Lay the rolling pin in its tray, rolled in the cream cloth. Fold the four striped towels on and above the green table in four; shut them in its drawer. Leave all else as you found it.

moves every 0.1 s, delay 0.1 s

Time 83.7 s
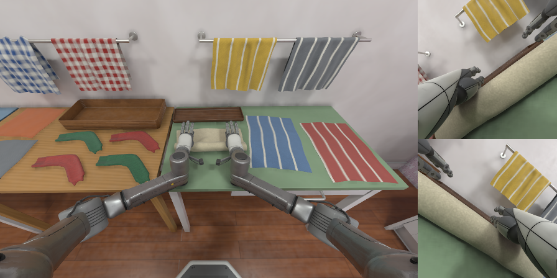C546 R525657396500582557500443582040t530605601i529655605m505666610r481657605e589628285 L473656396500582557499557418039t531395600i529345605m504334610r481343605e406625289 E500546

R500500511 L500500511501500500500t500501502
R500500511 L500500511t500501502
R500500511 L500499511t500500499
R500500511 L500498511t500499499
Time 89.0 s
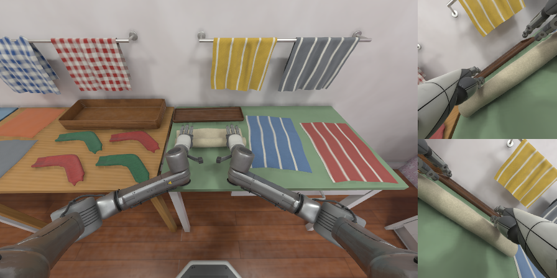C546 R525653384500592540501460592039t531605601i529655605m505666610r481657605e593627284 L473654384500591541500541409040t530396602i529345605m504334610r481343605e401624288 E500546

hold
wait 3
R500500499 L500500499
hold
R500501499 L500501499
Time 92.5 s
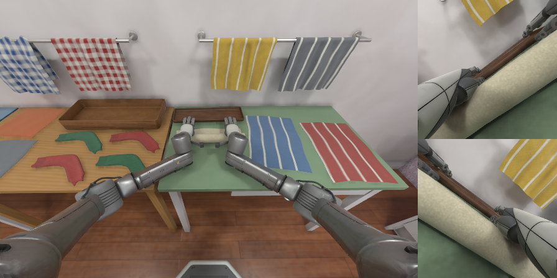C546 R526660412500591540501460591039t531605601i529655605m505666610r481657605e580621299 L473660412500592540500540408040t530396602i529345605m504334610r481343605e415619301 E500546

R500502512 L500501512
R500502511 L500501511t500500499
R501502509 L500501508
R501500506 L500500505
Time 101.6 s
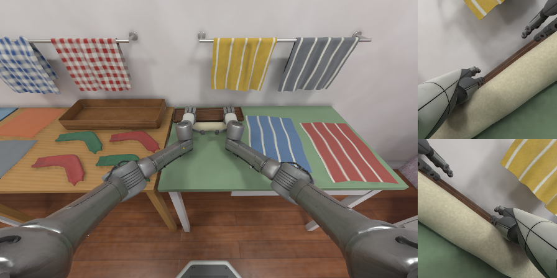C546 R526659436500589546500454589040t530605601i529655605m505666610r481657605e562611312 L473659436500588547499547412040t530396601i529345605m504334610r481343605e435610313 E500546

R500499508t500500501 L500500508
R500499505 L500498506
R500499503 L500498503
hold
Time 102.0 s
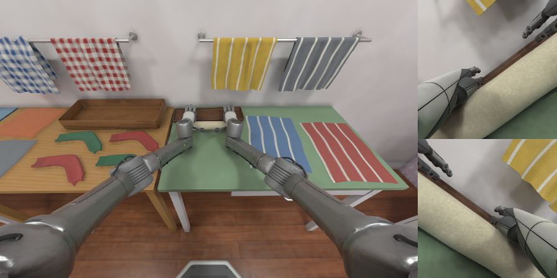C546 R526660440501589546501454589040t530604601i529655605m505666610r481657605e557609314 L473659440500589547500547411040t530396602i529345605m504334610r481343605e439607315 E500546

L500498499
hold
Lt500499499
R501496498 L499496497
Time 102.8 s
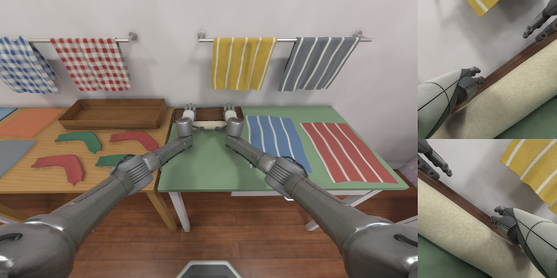C546 R526656439501589546501454589040t530604601i529655605m505666610r481657605e562609313 L474656439501589546500546411039t531395601i529345605m504334610r481343605e435607315 E500546

R508470479495500500500 L506470481495500501500
R513470470494499500500e540501493 L511470476494500500500
R518471464494499500500e544501490 L514470473494500500500
R521473463494500500500e541499489 L515473474494500500500
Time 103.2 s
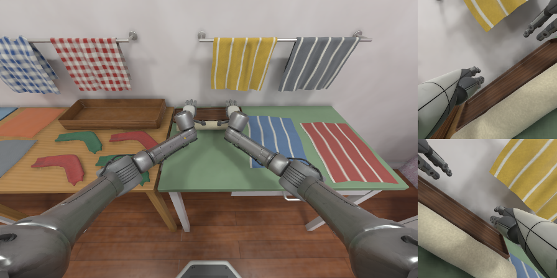C546 R530644430500592540500460592040t530604601i529655605m505666610r481657605e578610310 L476644432500592540500540408039t531395601i529345605m504334610r481343605e426608314 E500546

R522475465494500500500 L514477479494500500500
R521477467494500500500 L513480484495500500500e500492506
R522478468494500500500 L512482487496500500500e502492507
R524478469495500500500 L512482489497500501500e504493506
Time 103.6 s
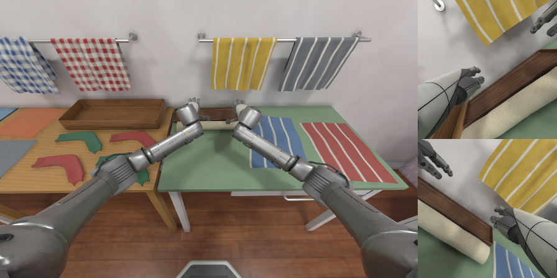C546 R538635416500594533500467594040t530604601i529655605m505666610r481657605e593610304 L482635424500594534500534406039t531395601i529345605m504334610r481343605e424606315 E500546

R526478470495500500500 L513483490497500500500e507493506
R528480469495500500500 L513484490498500500500
R529481469495500500500 L512486491498500500500
R530482470495501500500 L512488493497500500500
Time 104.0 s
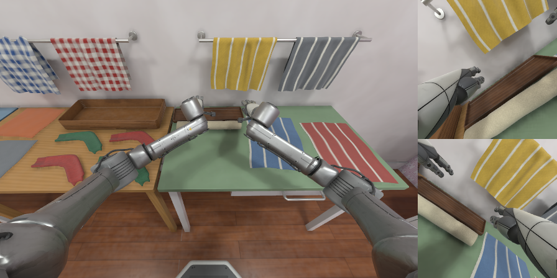C546 R549627403500596527500473596040t530604601i529655605m505666610r481657605e606607298 L487629420500595530499530405039t531395601i529345605m504334610r481343605e426604316 E500546

R528484474496501500500 L512490495497500500500
R525488477496500500500 L510492496
R520491482 L507495498499500500500
R513493488498500500500 L504496499499500500500
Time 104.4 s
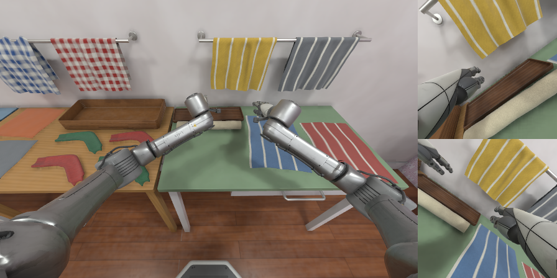C546 R560621393500598522500478598040t530604601i529655605m505666610r481657605e616604291 L491626418500596527500527404039t531395601i529345605m504334610r481343605e429602318 E500546

R506496494
hold
L499500499
hold
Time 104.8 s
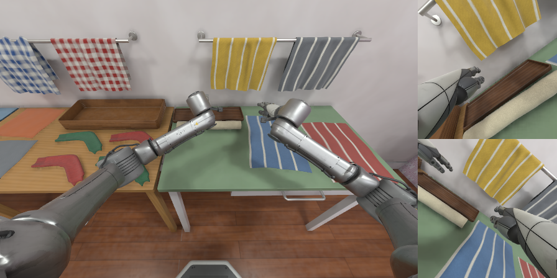C546 R562620390500598521500479598040t530604601i529655605m505666610r481657605e617603290 L492625418500596526500526404039t531395601i529345605m504334610r481343605e430602319 E500546

hold
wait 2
R499499498 L498499498
hold
hold
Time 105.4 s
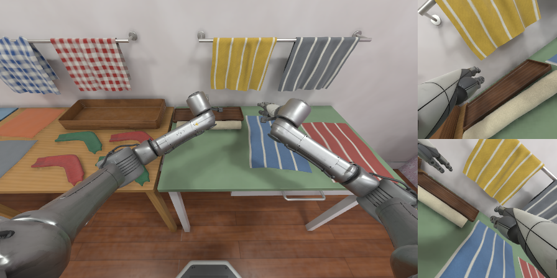C546 R562620390500598521500479598040t530604601i529655605m505666610r481657605e617604290 L492625418500596526500526404039t531395601i529345605m504334610r481343605e430602318 E500546

R499498499 L499498499
hold
Lt499504504i500502503m500501501
Lt494526522i499511512m501509508r501503503
L499499499t486563536i497527523m502525519r503512512
Lt482597529i496536525m502536520r505523517
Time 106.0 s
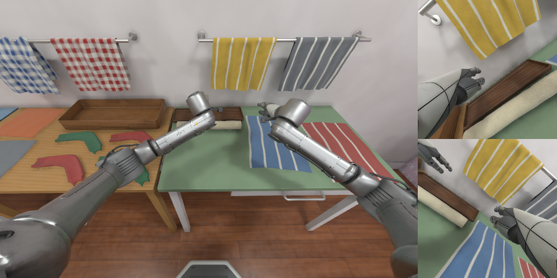C546 R562620390500598521500479598040t530604601i529655605m505666610r481657605e617603290 L492625418500596526500526404046t527409614i528352612m505340615r482345607e430602318 E500546

Lt485585512i497526516m501536515r506528518
Li498517508m501525508r505530514
Lt496526495m500516503r503521509
hold
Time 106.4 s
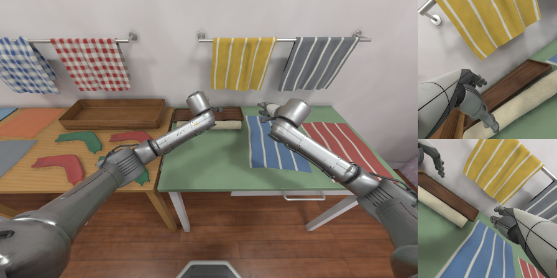C546 R562620390500598521500479598040t530604601i529655605m505666610r481657605e617603290 L492625418500596526500526404103t510502635i525385634m507381635r488380629e430602318 E500546

Li500502501r500504501
Rt499497504i500498503m500499501
Rt494474522i499488513m500491508r501497504
Rt487438535i498475522m501474519r503486513
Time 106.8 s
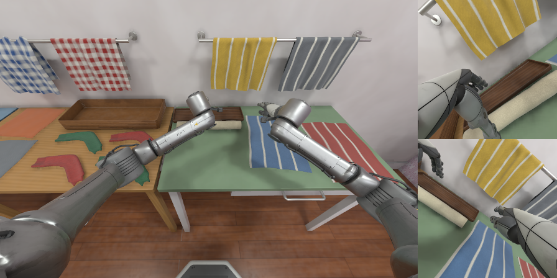C546 R562620390500598521500479598041t530602604i528654606m505665611r481657605e617603290 L492625418500596526500526404104t509510633i525388635m506387635r489387631e430602318 E500546

Rt482404528i497466524m501464519r505474520
Rt485415512i498475515m501466514r506470519
Ri498481509m501476508r505473513
Rt496474495m501484504r503481507
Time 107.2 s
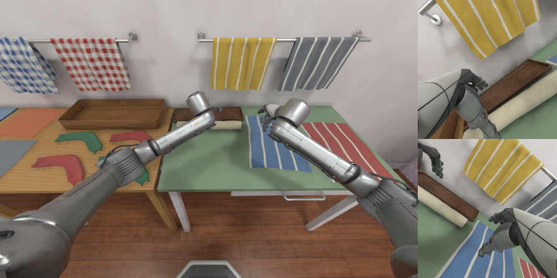C546 R562620390500598521500479598099t511507637i526619632m506625633r487627627e617603290 L492625418500596526500526404104t509510633i524388635m506387635r489387631e430602318 E500546

hold
Lt500499500m500501500r500501500
Rr500499500 L500500499
L501501500t500498501
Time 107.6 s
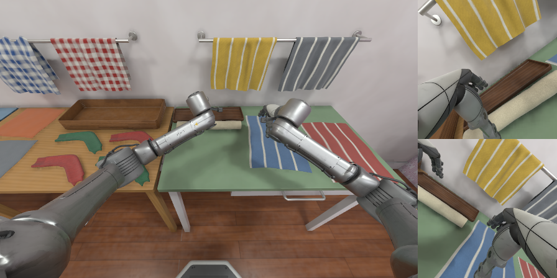C546 R562620390500598521500479598104t509490633i525612635m507613636r489613632e617603290 L492625418500596526500526404104t509509633i524388635m506387635r489388631e430602318 E500546

L503503502t500498500i500503500m500503500r500503500
L505505503499500500500t500493502i500502501m500502501r500505500
L507507503t500499500i501500500m500502500r500502500
L507508504499500500500t500498500i501500499m500504500r500503500
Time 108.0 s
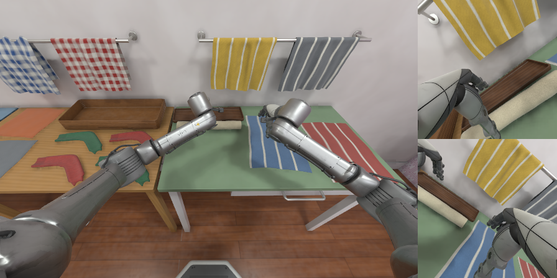C546 R562620390500598521500479598104t509490633i525612635m507613636r489613632e617603290 L494627419500597525499525403098t509505634i524392636m506390636r489392631e433601319 E500546

L507509504r500505500
L506510504499500499500t501497500i500504500m500505500
L505510503t501496500i500504500m500505500r500506500
L505510503499500500500t501496500i500505500m500505500r500505500
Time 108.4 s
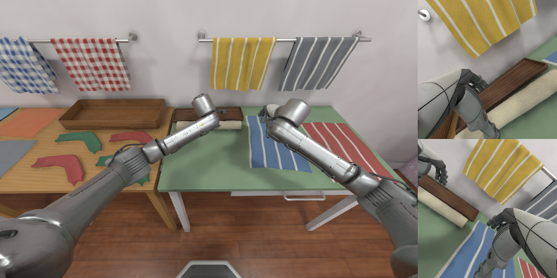C546 R562620390500598521500479598104t509490633i525612635m507613636r489613632e617603290 L497632421500597524500524403093t510504634i525394636m506395635r489396631e437601319 E500546

L504511502t501497500i500504500m500505500r500506500
L502511501499499500500t501496500i500504500m500505500
L500511501t501496500i500504500m500505500
L500511501t501496500i500504500
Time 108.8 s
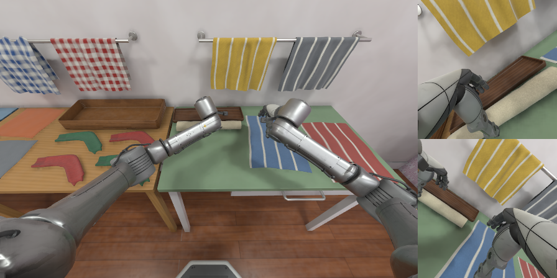C546 R562620390500598521500479598104t509490633i525612635m507613636r489613632e617603290 L499637422500597522500522403082t511498634i525400636m506401635r489403631e440602319 E500546

L499512500t500498500i499500500m500501500
L499512500499500500500t500492500i500504500m500503500
L499512500t500499500i500501500m500501500
L500512500t500496500i500502500m500502500r500501500
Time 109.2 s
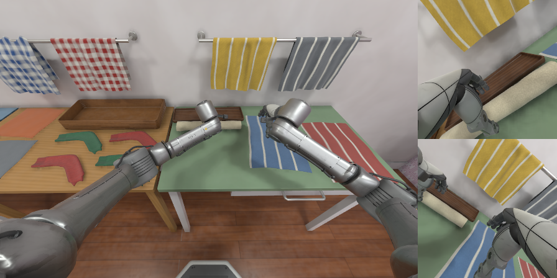C546 R562620390500598521500479598104t509490633i525612635m507613636r489613632e617603290 L499642423500598521500521402072t511493634i525404636m506405635r489403631e442602318 E500546

L500512500t500502500m500499500e504499500
L499511500
L498508499
L499506498
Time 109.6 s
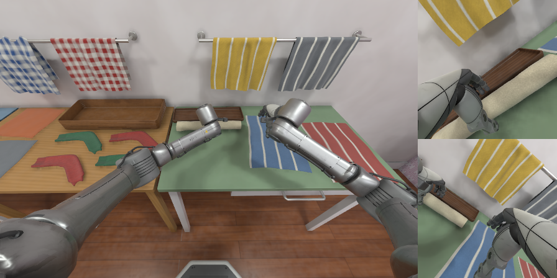C546 R562620390500598521500479598104t509490633i525612635m507613636r489613632e617603290 L499647424500598521500521402073t511493634i525404636m506404635r489404631e443603318 E500546

L499503499
hold
hold
Li500499500r500501500
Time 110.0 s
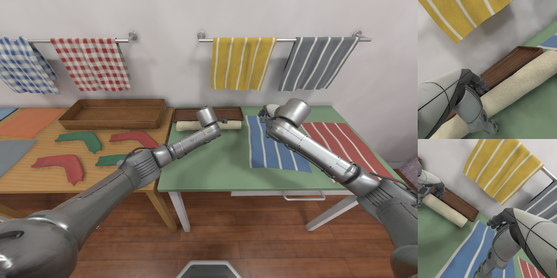C546 R562620390500598521500479598104t509490633i525612635m507613636r489613632e617603290 L499649424500598521500521402073t511494634i525404636m506404635r489404631e444603318 E500546

Lt500497500i500503500m500504500r500504500
Lt501494500i500506500m500507500r500508500
Lt502491500i500509500m500510500r500510500
Lt502490500i500510500m500511500r500511500
Lt502490500i500511500m500511500r500511500
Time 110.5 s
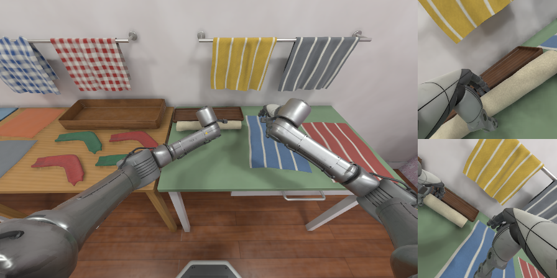C546 R562620390500598521500479598104t509490633i525612635m507613636r489613632e617603290 L499649424500598521500521402055t513485634i525413636m506414635r489415631e443603318 E500546

Lt502490500i500511500m500511500r500511500
Lt502491500i500511500m500507500r500505500
Lt502490500i500506500r500505500
Lt500498499i500503499m500502499r500506500
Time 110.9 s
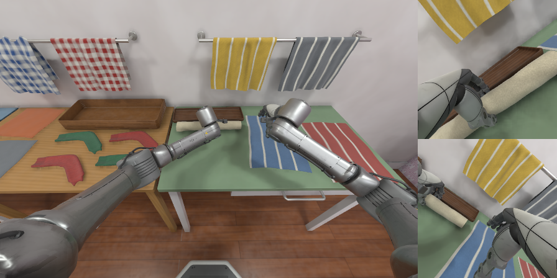C546 R562620390500598521500479598104t509490633i525612635m507613636r489613632e617603290 L499648424500598521500521402044t513481635i525421636m506421636r489422632e443603318 E500546

Lt502483496i499512497m500507498r500508500
Lt503468492i499520495m500511497r500505499
Lt505458487i498524493m500513496r500507498
L499499498499500499500t504459487
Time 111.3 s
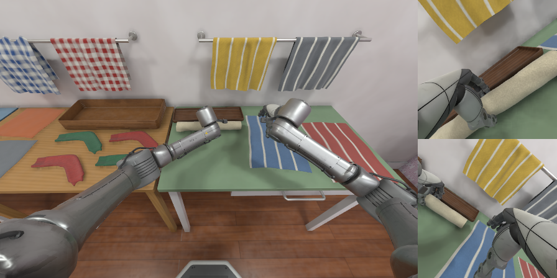C546 R562620390500598521500479598104t509490633i525612635m507613636r489613632e617603290 L499648424499598521500521402042t513482634i525423636m506423635r489424632e443603318 E500546

Lt504459487
Lt504459487
Lt504459487
Lt505458487i498524493m500513496
Lt505459487
Lt504459487r500506498
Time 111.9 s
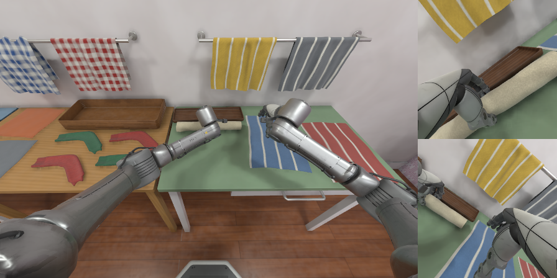C546 R562620390500598521500479598104t509490633i525612635m507613636r489613632e617603290 L499648424500598521501521402042t513481634i525423636m507423635r489424632e443603318 E500546

Lt504460487i498523493
Lt504461488
Lt504461489i498523494r499505499
L500498499t504461489m499513497
L500496499t504461489
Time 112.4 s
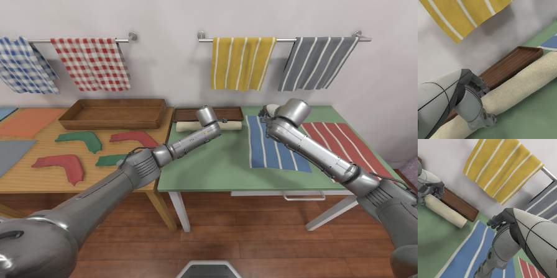C546 R562620390500598521500479598104t509490633i525612635m507613636r489613632e617603290 L499648424500598520501520402042t513481634i526423636m507423635r489423632e444603318 E500546

L499493500t504462489
L499490500t504462489i498522493r500505499
L499487500500500500500t504464490i498521494
L499486499t504465490i498520494
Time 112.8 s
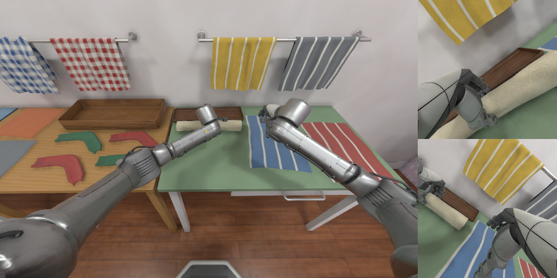C546 R562620390500598521500479598104t509490633i525612635m507613636r489613632e617603290 L499646424500598520501520402042t513482634i526424636m506423636r489424632e443602318 E500546

L499485500t504466491m500512496
L499485500499499500500t504466492i498519495
L499486500t504466492m500511497
L500488500t504466492
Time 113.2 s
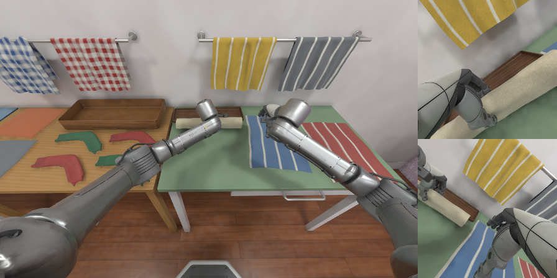C546 R562620390500598521500479598104t509490633i525612635m507613636r489613632e617603290 L499641424500598519502519402042t513482635i526424636m507424636r489424632e443600320 E500546

L499491500t504466492
L499493499t504467492
Lt504467492
Lt504467492
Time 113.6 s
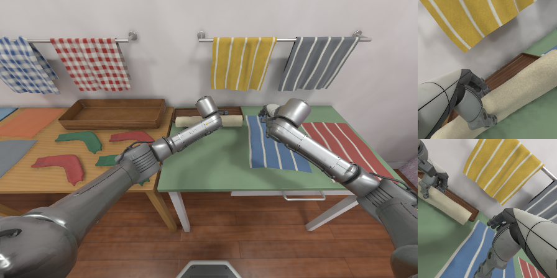C546 R562620390500598521500479598104t509490633i525612635m507613636r489613632e617603290 L499638425500598519502519402042t513483635i526424636m507424636r489424632e443599320 E500546

Lt504466492
Lt504465492
Lt504465492
Lt504465492 B501500500
Lt504466491 B502500500
Lt504466491 B504500500
Lt504466492 B506500500
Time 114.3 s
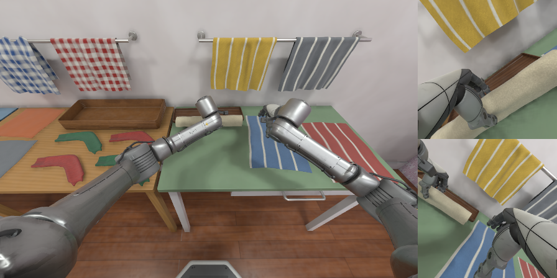C546 R562620390500598521500479598104t509490633i525612635m507613636r489613632e617603290 L499639425500598519502519402042t513483635i526424636m507424636r489424632e443599321 E500546

Lt504465491 B508500500
Lt504465491 B509500500
Lt504465491 B510500500
Lt504465491 B510500500
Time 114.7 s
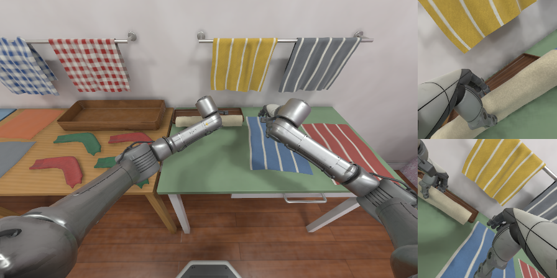C546 R562620390500598521500479598104t509490633i525612635m507613636r489613632e617603291 L499639425500598519502519402042t513483635i526424636m507424636r489424632e443599321 E500546

Lt504465491 B511500500
Lt504465491 B511500499
Lt504465491 B511500499
Lt504465491 B510500500
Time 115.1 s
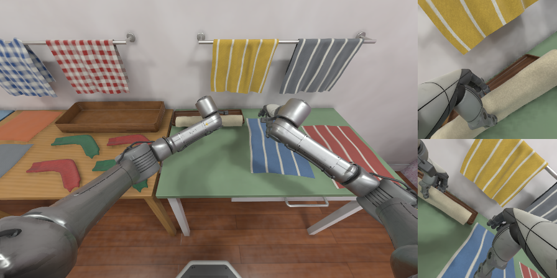C546 R562620390500598521500479598104t509490633i525612635m507613636r489613632e617603291 L499639425500598519502519402042t513483635i526424636m507424636r489424632e443599321 E500546

Lt504465491 B509500500
Lt504466491 B508500500
Lt504466491 B507500500
Lt504466491 B506500500
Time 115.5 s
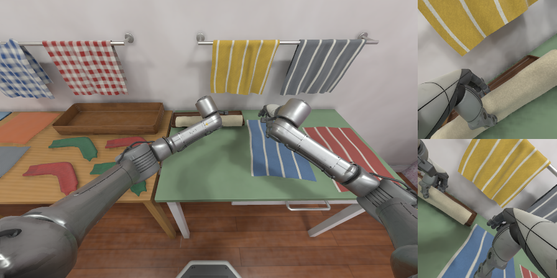C546 R562620390500598521500479598104t509490633i525612635m507613636r489613632e617603290 L499639425500598519502519402042t513483635i526424636m507424636r489424632e443599321 E500546

Lt504465491 B504500500
Lt504465491
Lt504465491 B501500500
Lt504465491 B502500500
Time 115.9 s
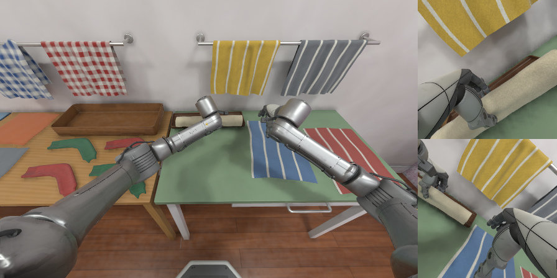C546 R562620390500598521500479598104t509490633i525612635m507613636r489613632e617603290 L499639424500598519502519402042t513482635i526424636m507424636r489424632e443599320 E500546

Lt504466491 B503500500
Lt504466491 B505500500
Lt504466491 B506500500
Lt504465491 B508500500
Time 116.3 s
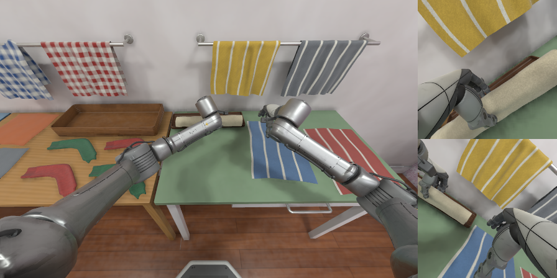C546 R562620390500598521500479598104t509490633i525612635m507613636r489613632e617603291 L499639425500598519502519402042t513483635i526424636m507424636r489424632e443599321 E500546

Lt504465491 B509500500
Lt504465491 B510500499
Lt504465491 B510500499
Lt504466491 B511500500
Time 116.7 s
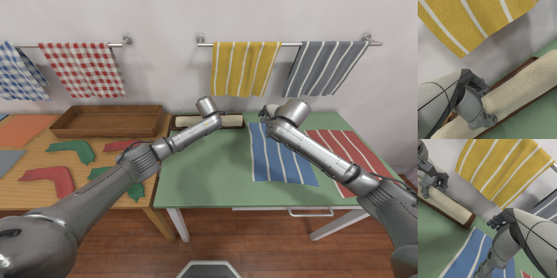C546 R562620390500598521500479598104t509490633i525612635m507613636r489613632e617603291 L499639425500598519502519402042t513482635i526424636m507424636r489424632e443599321 E500546

Lt504466491 B511500500
Lt504466491 B511500500
Lt504465491 B510500500
Lt504465491 B509500500
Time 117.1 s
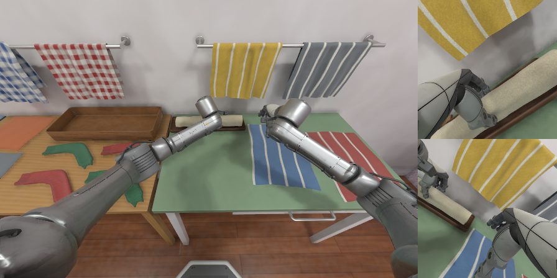C546 R562620390500598521500479598104t509490633i525612635m507613636r489613632e617603290 L499639425500598519502519402042t513482635i526424636m507424636r489424632e443599321 E500546

Lt504465491 B508500500
Lt504465491 B507500500
Lt504466491 B505500500
Lt504466491 B503500500
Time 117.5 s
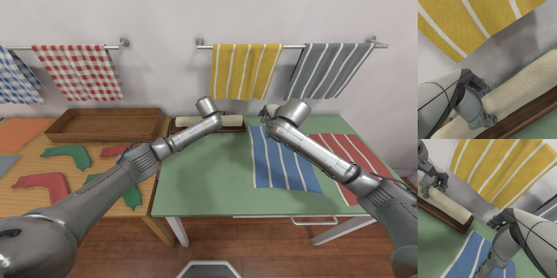C546 R562620390500598521500479598104t509490633i525612635m507613636r489613632e617603290 L499639424500598519502519402042t513482635i526424636m507424636r489424632e443599320 E500546

Lt504466491
Lt504465491
Lt504465491
Lt504465491
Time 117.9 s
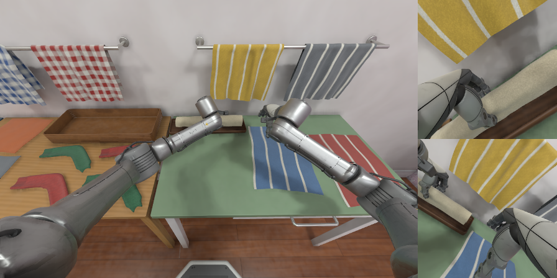C546 R562620390500598521500479598104t509490633i525612635m507613636r489613632e617603290 L499639425500598519502519402042t513482635i526424636m507424636r489424632e443599320 E500546

Lt504466491
Lt504466491
Lt504466491
Lt504465491
Lt504465491
Lt504465491
Lt504465491
Lt504466491
L498498501t504466491
L497499503t504465491
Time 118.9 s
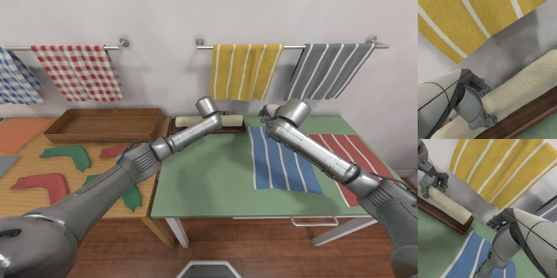C546 R562620390500598521500479598104t509490633i525612635m507613636r489613632e617603290 L499639425500598519502519402042t513482635i526424636m507424636r489424632e443599320 E500546

L497500505t504465491
L497501506499499500500t504465491
L496502506t504465491
L496502506t504466491
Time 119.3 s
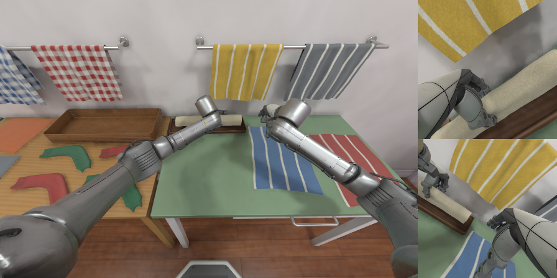C546 R562620390500598521500479598104t509490633i525612635m507613636r489613632e617603290 L498640428500598518502518402042t513482635i526424636m507424636r489424632e446597321 E500546

L496503504t504466491
L497504501499499500500t504466491
L498505498498499500500t504465491
L499505497498500500500t504465491
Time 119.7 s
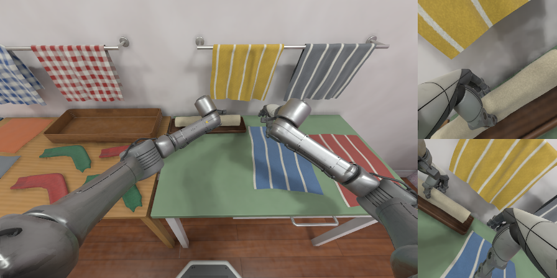C546 R562620390500598521500479598104t509490633i525612635m507613636r489613632e617603290 L497643429499599517503517401042t513482635i526424636m507424636r489424632e448597321 E500546

L499504496498500500500t504465491
L499504495t504466491
L499503494499500500500t504466491
L499502495t504466491
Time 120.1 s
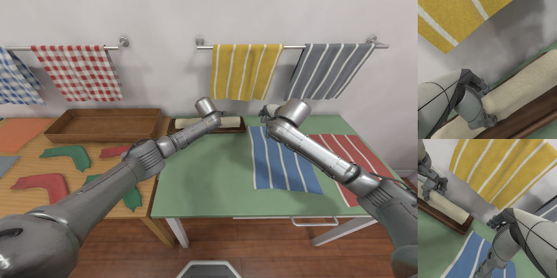C546 R562620390500598521500479598104t509490633i525612635m507613636r489613632e617603290 L497645428499599515503515401042t513482635i526424636m507424636r489424632e448597321 E500546

Lt504465491
Lt504465491
Lt504466491
Lt504466491
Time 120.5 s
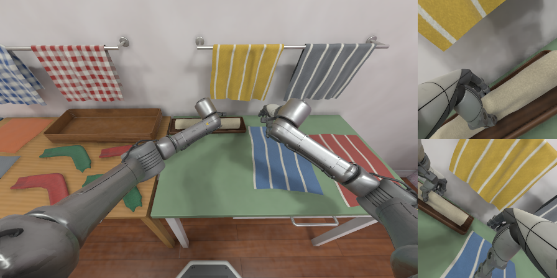C546 R562620390500598521500479598104t509490633i525612635m507613636r489613632e617603290 L497646427499599514503514401042t513482635i526424636m507423636r489424632e448598321 E500546

Lt504466492
L499498498t504466491
L499499498t504466491
L499501497499500499500t504466492
L499501497t504466492
L499501498t504466492
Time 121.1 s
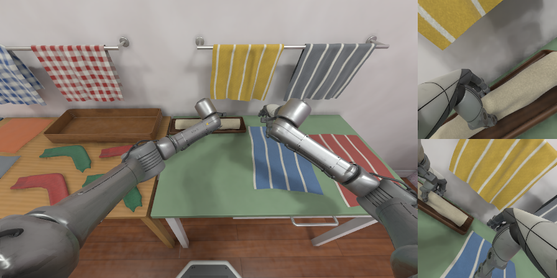C546 R562620390500598521500479598104t509490633i525612635m507613636r489613632e617603290 L497647427500599513503513401042t513482635i526424636m507424636r489424632e448598321 E500546

L499501498t504466492
L499502498t504466492
Lt504466492
L499498499t504466492
Lt504466492
